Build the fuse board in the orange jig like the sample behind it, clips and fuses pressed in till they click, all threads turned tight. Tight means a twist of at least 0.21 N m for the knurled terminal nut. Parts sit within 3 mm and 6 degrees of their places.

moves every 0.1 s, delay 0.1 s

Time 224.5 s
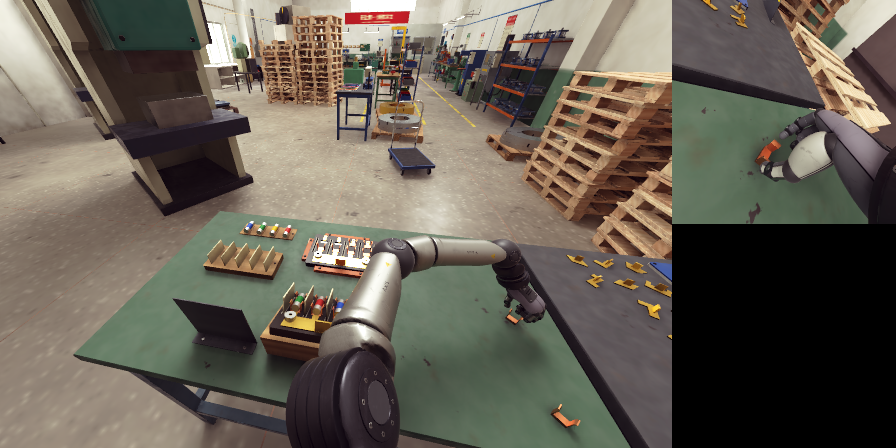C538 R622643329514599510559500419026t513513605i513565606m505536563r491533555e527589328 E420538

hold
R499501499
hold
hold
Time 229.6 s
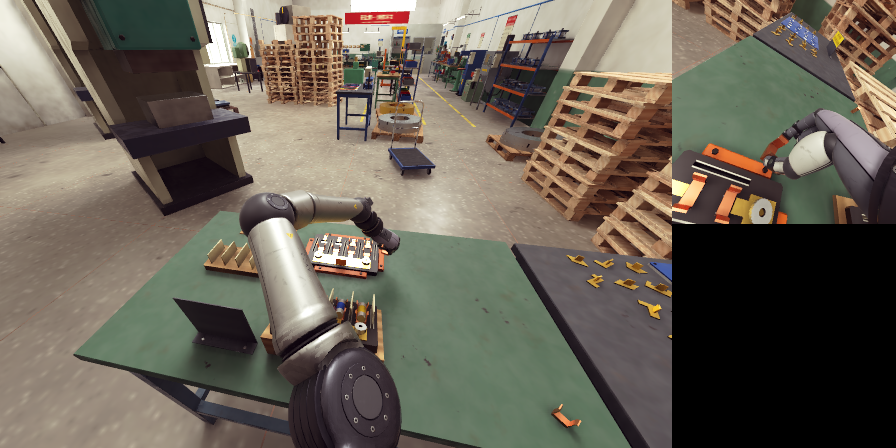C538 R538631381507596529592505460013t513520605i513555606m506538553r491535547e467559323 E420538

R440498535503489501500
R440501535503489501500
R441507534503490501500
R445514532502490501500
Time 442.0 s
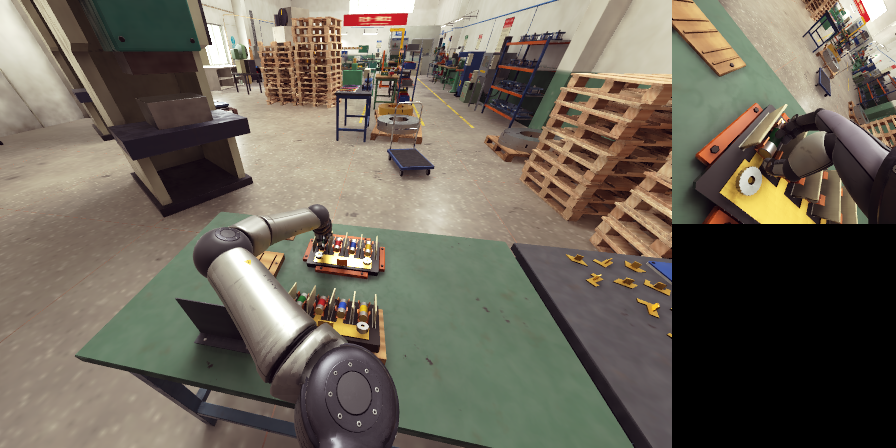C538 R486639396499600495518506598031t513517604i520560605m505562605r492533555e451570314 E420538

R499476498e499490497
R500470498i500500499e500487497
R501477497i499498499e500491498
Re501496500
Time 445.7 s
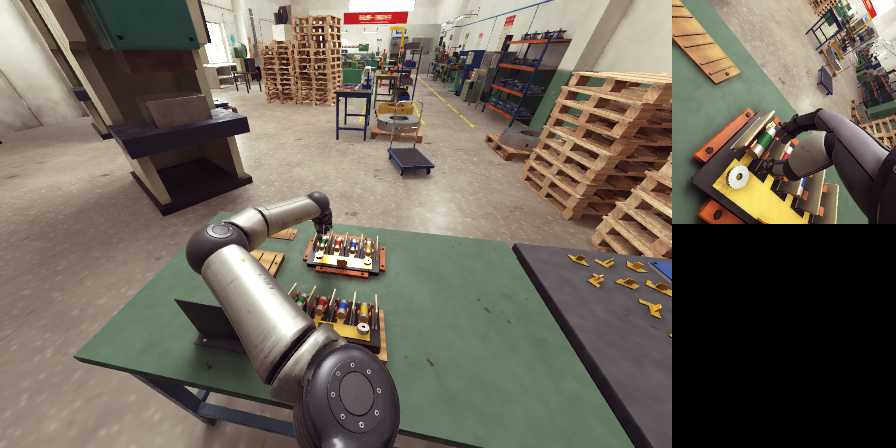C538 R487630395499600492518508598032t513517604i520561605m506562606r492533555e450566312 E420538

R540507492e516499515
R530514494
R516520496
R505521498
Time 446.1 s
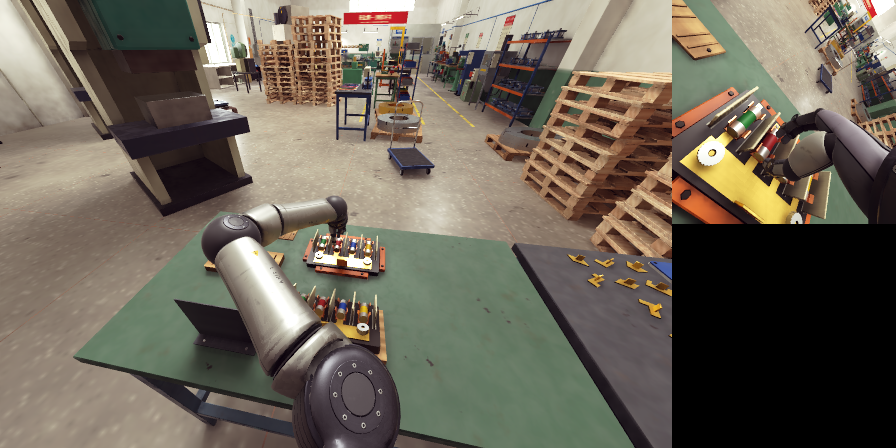C538 R499633393499600492518508598032t513517604i520561605m506562606r492533555e454565316 E420538

R500518499
R500514499
R500513499
R500514498
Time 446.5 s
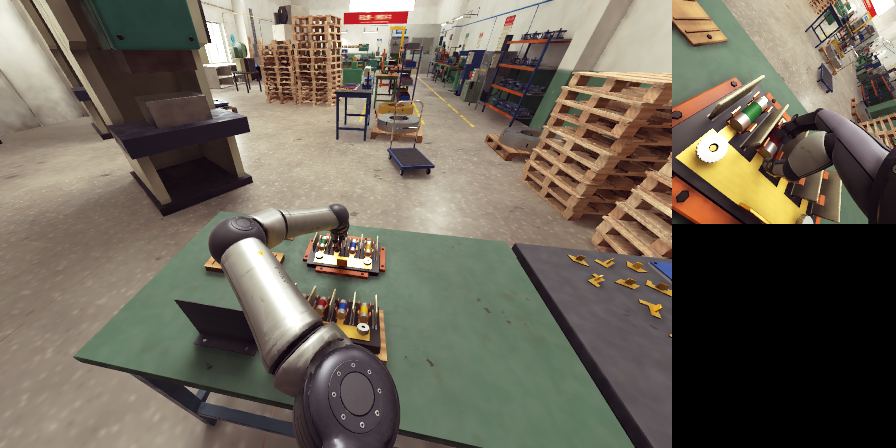C538 R499639393499600492518508598031t513517604i520561605m506561605r492533555e456567318 E420538

R500517498i500501501
R500519498
Ri500502502m500502501
R500519498i500503502
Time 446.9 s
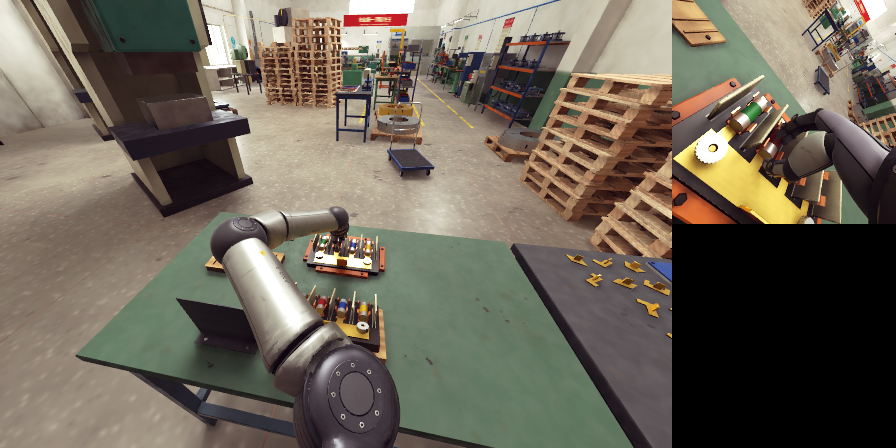C538 R499639395499600495518505598030t513517604i520560604m506560604r492533555e456568320 E420538

R500518498m499504501
R500512498i500504502
R500505498495500501500i500505503m500505502
R500495498e499499499
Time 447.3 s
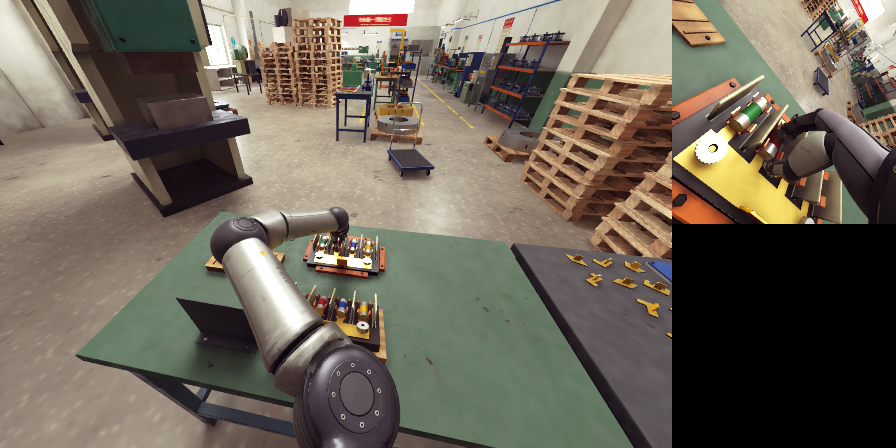C538 R499639395499600495518505598030t513517604i520560604m505561605r492533555e456568320 E420538

R500485498i501506502
R500476499
R500471498i500501499m500499499
R500477497i500498499m500498499
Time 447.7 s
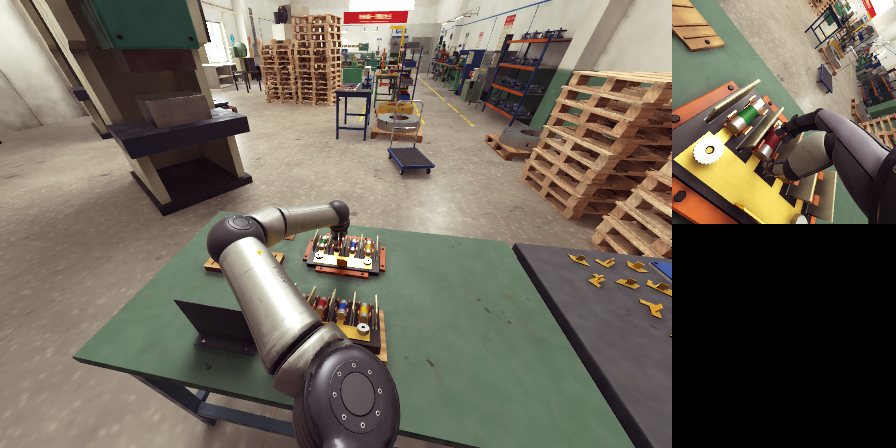C538 R499634393498600492518508598035t513517604i520565607m505564606r492533555e456566317 E420538

Ri500497499m500498499
hold
hold
R500499499
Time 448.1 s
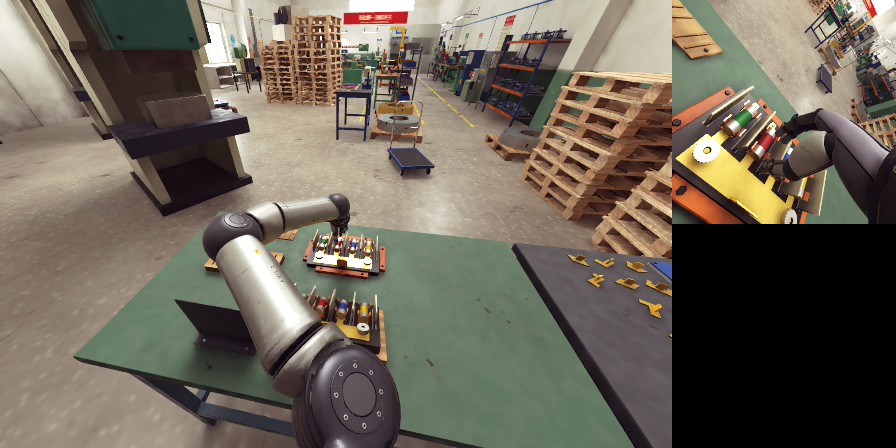C538 R500630393498600491518509598032t513517604i520562606m505562605r492533555e455564316 E420538

hold
R500502499
R500509499
R500515499
R500517499
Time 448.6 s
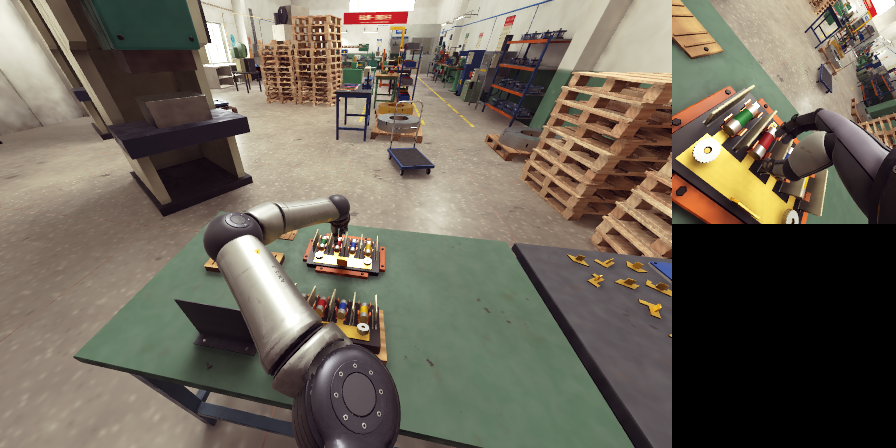C538 R500632393498600491518509598032t513517604i520562605m505562605r492533555e455564316 E420538

R500516499
R500515499
R500514499
R500513499
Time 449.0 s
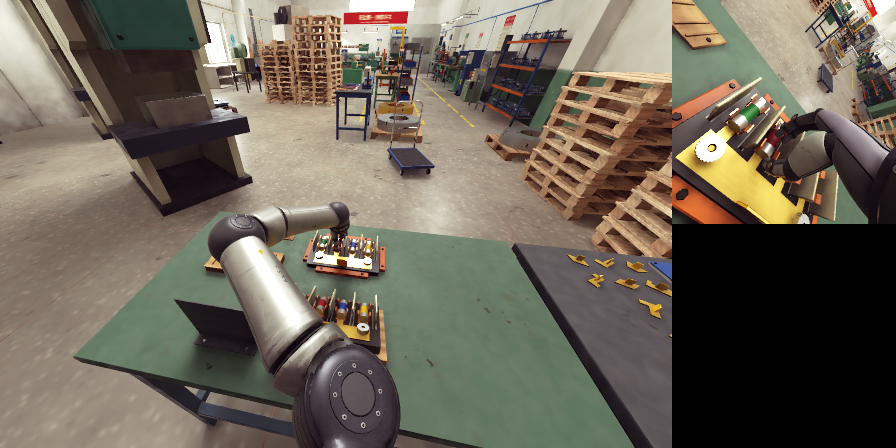C538 R499637393498600491518509598032t513517604i520562605m505562605r492533555e456566317 E420538

R500513499e501509503
R500516498
R500518498
R500519498i499501501
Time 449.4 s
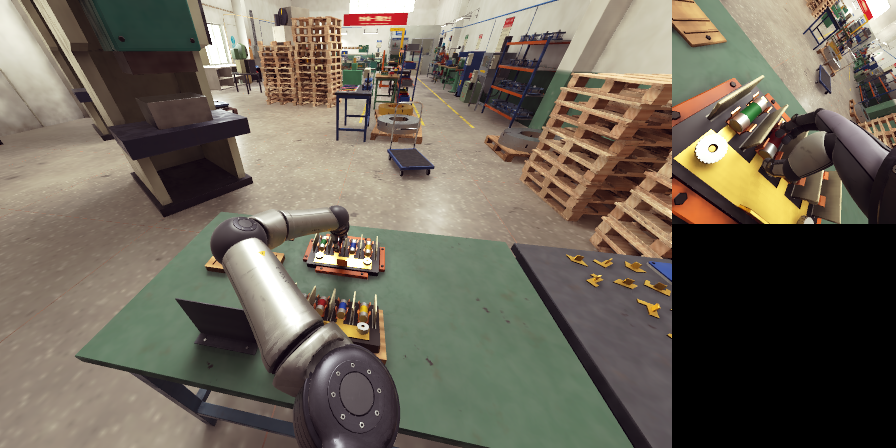C538 R499639394499600494518506598031t513517604i520560604m505561604r492533555e456568319 E420538

R500519498i499502501
Rm501501502
R500515497i499504502
R500508497
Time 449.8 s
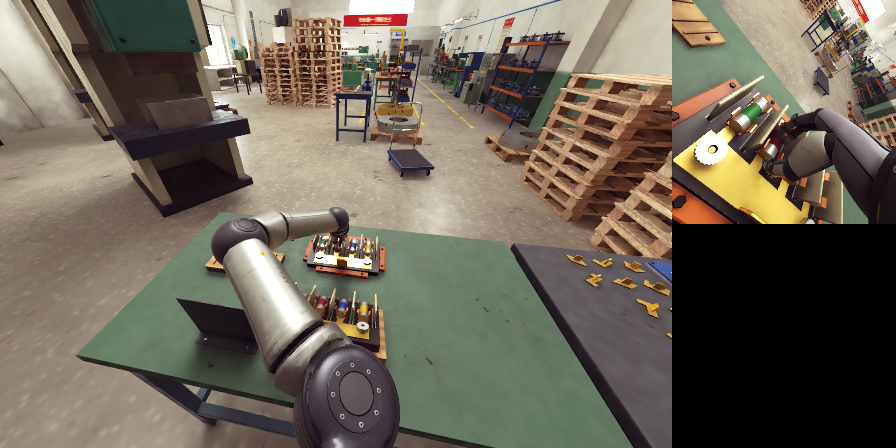C538 R499640395499600496518504598030t513517604i521559604m505560604r492533555e456568320 E420538

R500499497m502502503
R500489498i498505502
R500480498
R500472498e498491496
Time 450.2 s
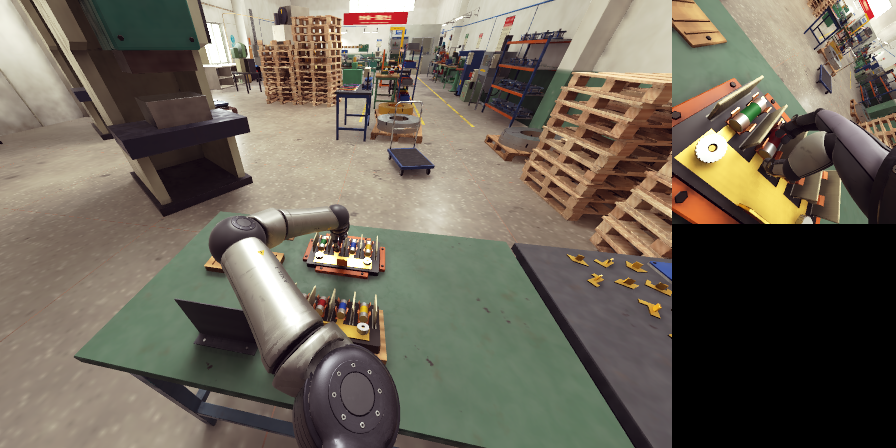C538 R499638393498600492518508598033t513517604i519563606m506562606r492533555e456567318 E420538

R500473497i501498499m499499499
R500482497
Ri501498499
hold
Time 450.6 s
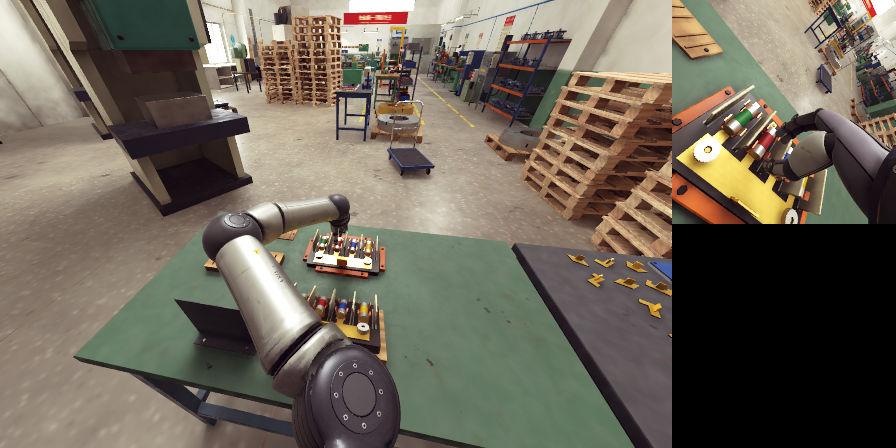C538 R499630393498600492518508598032t513517604i520562605m505562606r492533555e455564316 E420538

hold
R500499499
R502499499
R513499497
R526500495
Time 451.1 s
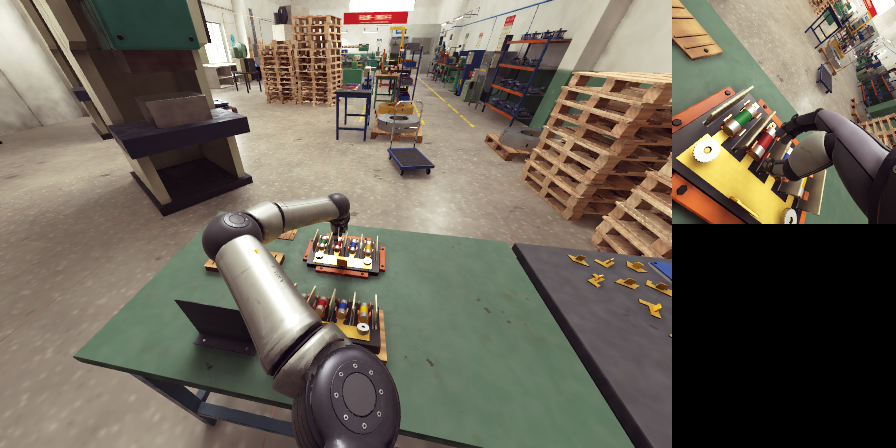C538 R500630393498600491518509598032t513517604i520562605m505562606r492533555e455564316 E420538

R537503492
R540507492e519502515
R529514493e516505513
R516520496e510508509
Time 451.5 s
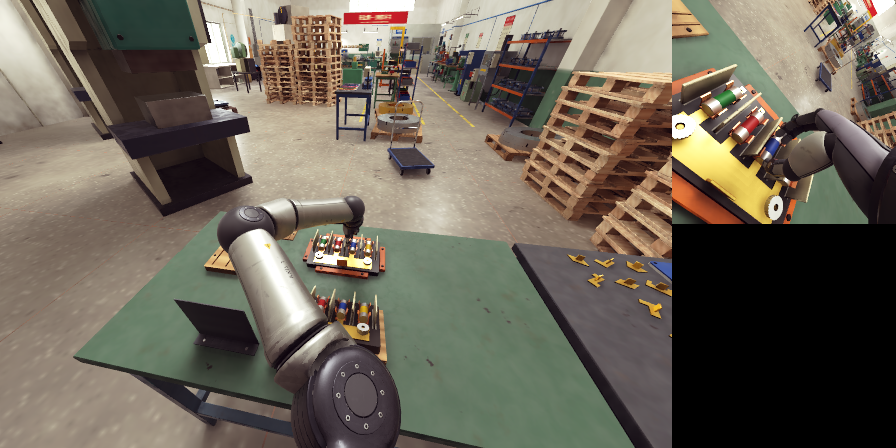C538 R511631391498600491518509598032t513517604i520562605m505562606r492533555e460563320 E420538

R505521498e506509506
R501517499
R499514499
R500513499
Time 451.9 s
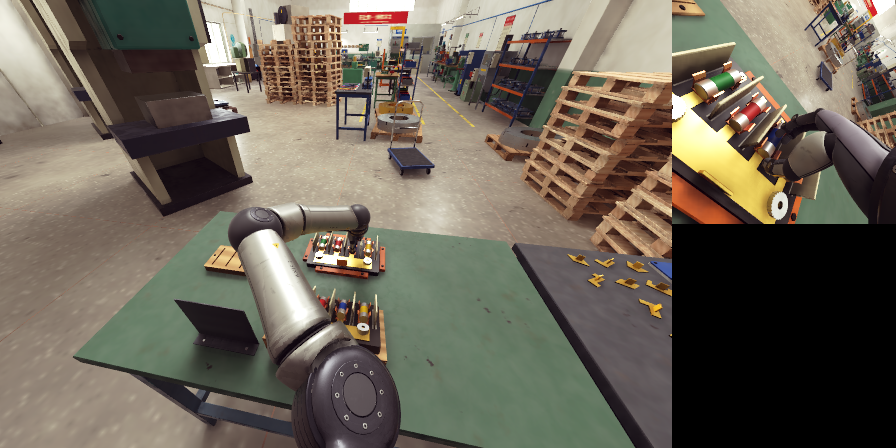C538 R513638390498600492518509598032t513517604i520562605m505562606r492533555e463565322 E420538

R500514498
R500518498
R500519498m500501500
R500519498
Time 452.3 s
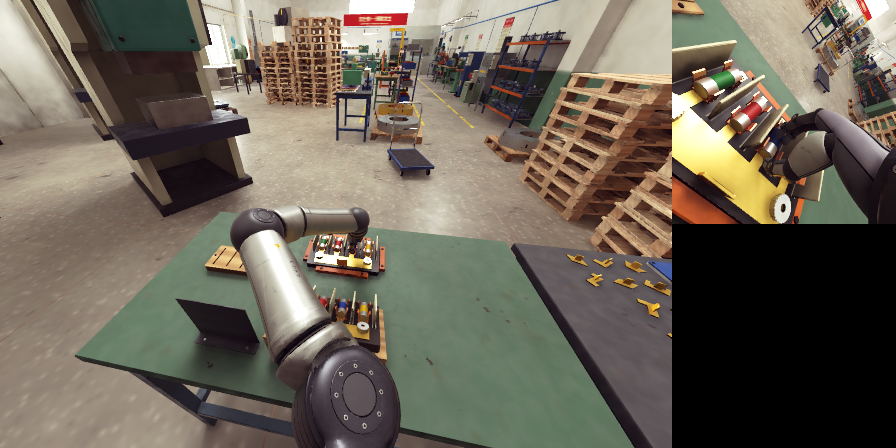C538 R513639392499600494518506598030t513517604i520560604m505560604r492533555e463566324 E420538

Ri499502502m500502501
Ri499503503m501503502
R501511497i499504503
R501504497m501504503
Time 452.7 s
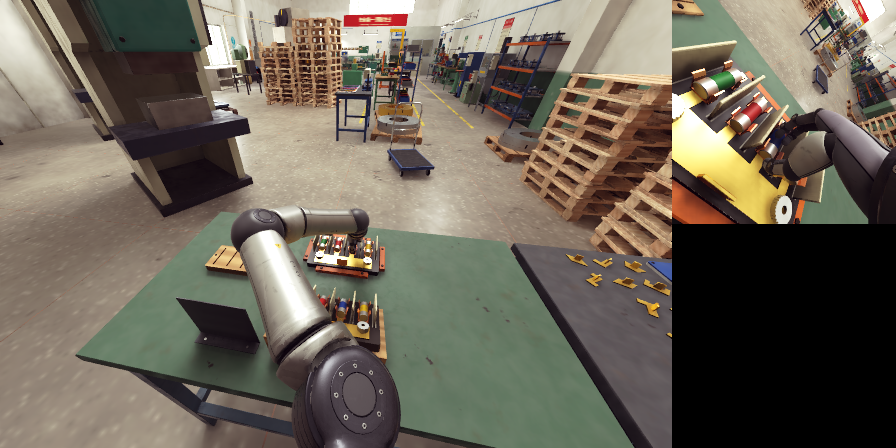C538 R513639393499600496518504598030t513517604i520559604m505560604r492533555e463566325 E420538

R501495498i499505502m501504502
R501485498
R501476499
R500471498i500501500m500500499
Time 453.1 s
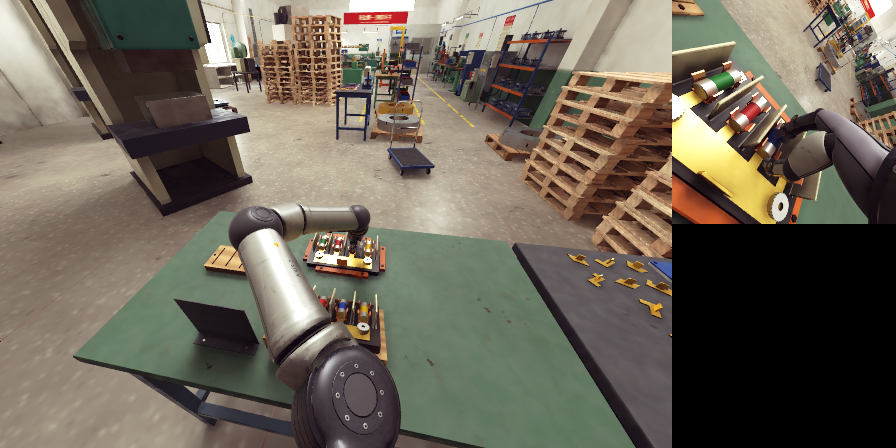C538 R514636390498600492518508598034t513517604i520564607m506564606r492533555e463565322 E420538

R499477497i500498499m500498499
R499487498
hold
hold
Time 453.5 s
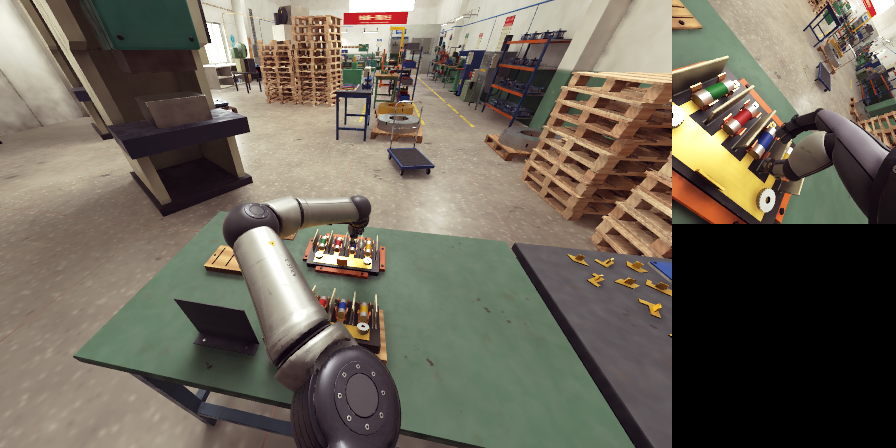C538 R513630390498600492518509598032t513517604i519562606m506562605r492533555e462562321 E420538

hold
hold
R500506499
R500513499e501508503
R500518499
